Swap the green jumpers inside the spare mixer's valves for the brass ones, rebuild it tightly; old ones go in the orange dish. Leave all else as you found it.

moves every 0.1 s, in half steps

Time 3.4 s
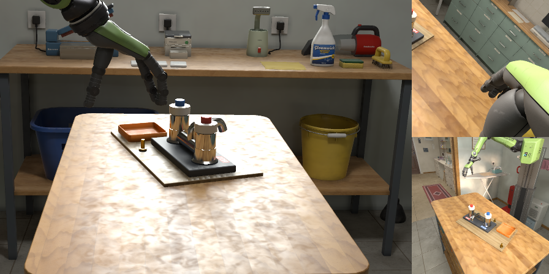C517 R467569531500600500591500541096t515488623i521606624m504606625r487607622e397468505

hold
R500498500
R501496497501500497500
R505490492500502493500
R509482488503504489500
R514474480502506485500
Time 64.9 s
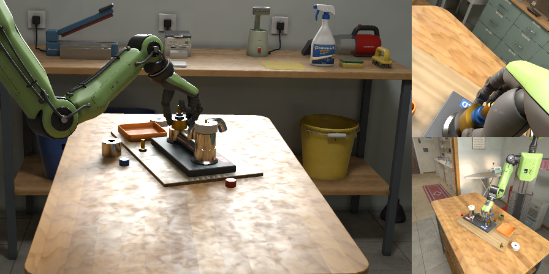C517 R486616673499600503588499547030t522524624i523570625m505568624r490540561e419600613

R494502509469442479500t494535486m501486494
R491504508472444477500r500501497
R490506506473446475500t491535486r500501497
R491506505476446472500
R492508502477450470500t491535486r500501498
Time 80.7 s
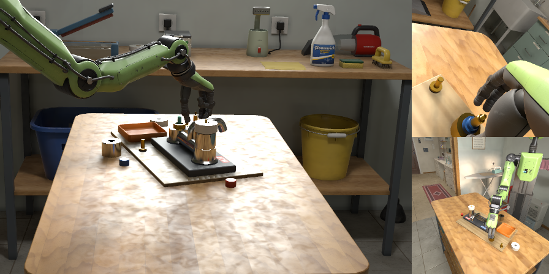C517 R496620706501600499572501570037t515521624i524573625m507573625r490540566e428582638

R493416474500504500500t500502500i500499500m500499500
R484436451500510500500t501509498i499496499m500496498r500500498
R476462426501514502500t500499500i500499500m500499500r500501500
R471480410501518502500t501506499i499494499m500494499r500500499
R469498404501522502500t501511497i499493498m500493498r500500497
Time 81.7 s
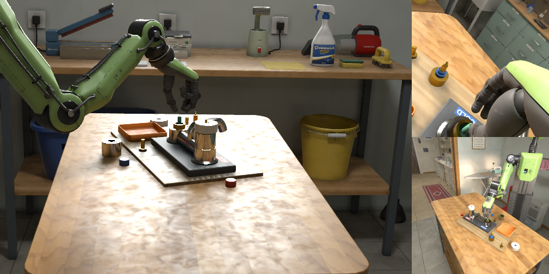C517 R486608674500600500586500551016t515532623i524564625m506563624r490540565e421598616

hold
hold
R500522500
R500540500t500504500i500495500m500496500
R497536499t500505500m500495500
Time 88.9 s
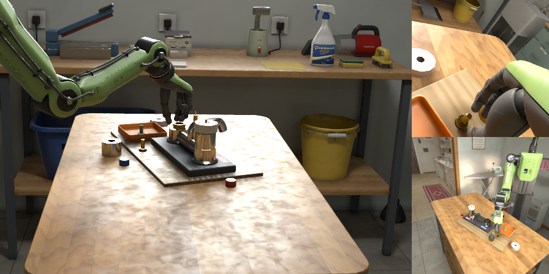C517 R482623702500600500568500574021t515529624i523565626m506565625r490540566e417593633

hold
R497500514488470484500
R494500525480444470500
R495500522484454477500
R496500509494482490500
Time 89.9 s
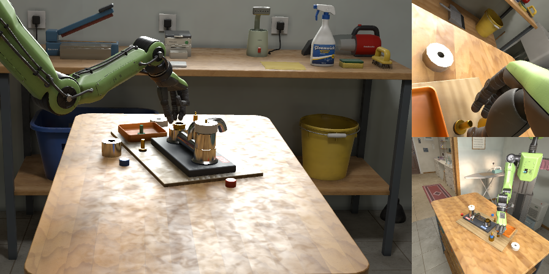C517 R481623705516598493545500589021t515529624i523565626m506565625r490540566e416592636

R499538498t500504500i500495500m501496500
R498534497t500505500i500494500
R499514498t500505500i500494500m500496500
Rt500505500i500494500m500495500
Rt500504500i500494500
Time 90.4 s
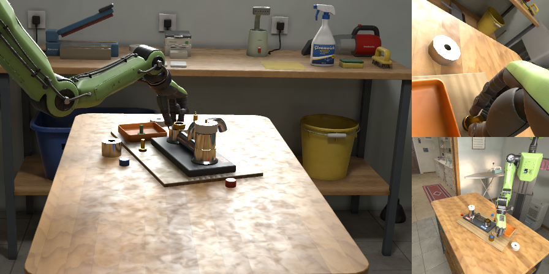C517 R481628705516598492545500589008t515535624i524557626m506559625r490540566e415593635

Rt500505500i500493500m500495500
Rt500505500m500495500
Rt500500499i500496499m500495500
Rt500504498i499496498m500499499
R500496500t501509497i499495498m499498498r500500498
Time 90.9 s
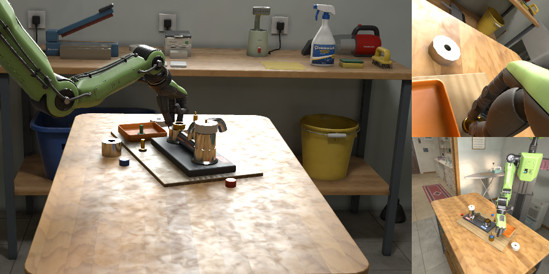C517 R481628705516598492545500589002t515536624i524551625m507556625r490540566e415593635

R502478496498500501500t501511497i499497499r500500497
R504454491498502501500m500497498
R507436470496508505500i499497499m500495498r500500497
R510430447494514509500t500506498m500494497r500500497
R514436431490520511500
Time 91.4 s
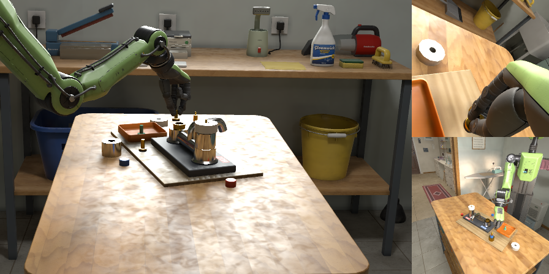C517 R483615697511599488551505586000t515539624i524550625m506556625r490540561e418592634

R516448420487524513500r500500497
R519464413488532515500
R519478413489538516500t500507498m500495498r500501497
R516498427491534512500
R514510449494524509500
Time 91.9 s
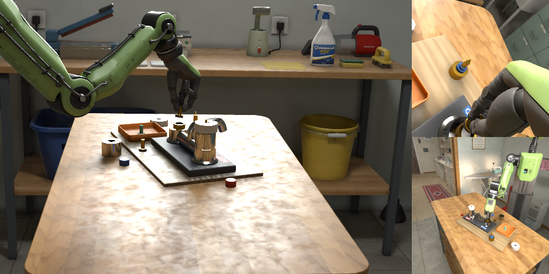C517 R486609677495598479571519568000t515539624i524550625m506556625r490541557e426591626

R507512473496514505500r500501499
hold
hold
Rr500501499
hold
hold
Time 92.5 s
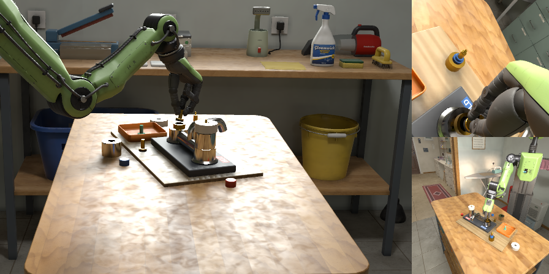C517 R487610674492597478574521565000t515539624i524550625m506556625r490543556e427591624

R500504500505512501500
R499506498509522504500
R501506497508518502500
R502504499
R503504501
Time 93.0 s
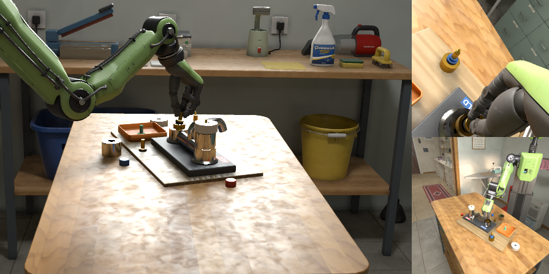C517 R487611674489598484580518557000t515539624i524550625m506556625r490543556e427592623

R502504503
R498502501506500491500
R495502496515498482500
R490504492518496475500
R488504491518496475500
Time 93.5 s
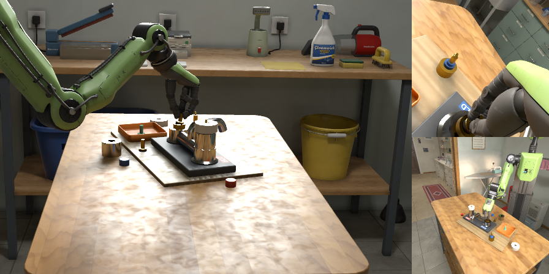C517 R486612674502600493580502559000t515539624i524550625m506556625r490543556e422597618

R491504494515498479500
R493504497512498485500
hold
hold
R500498500500500500500
hold
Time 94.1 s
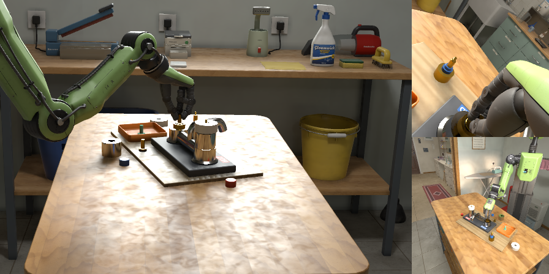C517 R486612674511599500580491560000t515539624i524550625m506556625r490543556e417602613

R500500500
R500506500t499507497i500498499m499494497
R500512500t499505499i500499500m500495498
R500512500t500502500m500498500
Rt500499500i499501500m500501500
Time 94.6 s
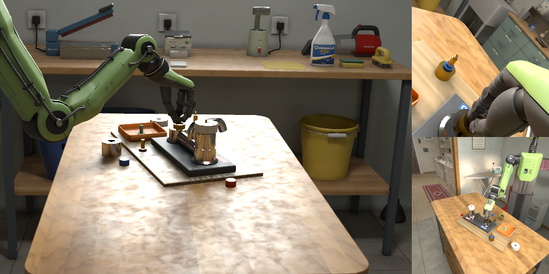C517 R486614674511599500579491560000t515538625i524550626m506557626r490543556e416602612

Rt500498500i500504501m500502500
Rt500497499i500505500m500504499
Rt500496500i501507501m500504500
Rt500492500i501513500m500509500r500498505
Ri500511499m500505500r500497506
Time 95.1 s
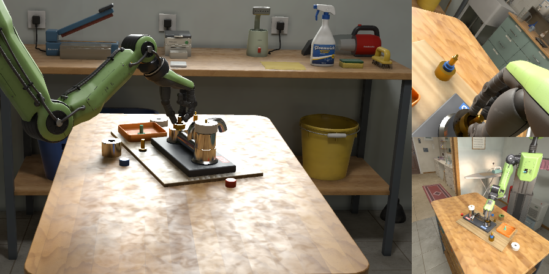C517 R486614674511599500580491560016t515532624i525561626m506564625r490541558e416602612

Ri499506499r500498508
Rr500500506
R498490501t500493500i500506500m500505500r500500504
R499466503t500487500i500513500m500512500
R505452516500498500500r500500501
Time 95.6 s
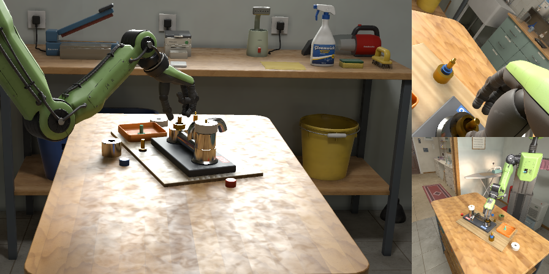C517 R486610674511599500579491560038t515521624i524573625m506573625r490540565e417601613

R515460540499496503500
R523480564500494507500
R531496584501492509500m500501500
R532510595499490510500
R533522597499490510500
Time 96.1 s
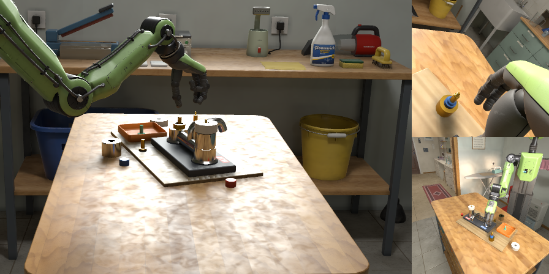C517 R492608693504600500575497566047t515516624i524578625m506578625r490540566e424591628

R529528585500492507500
R522530566500496504500
R514524543502498503500
R506514522
R501504506
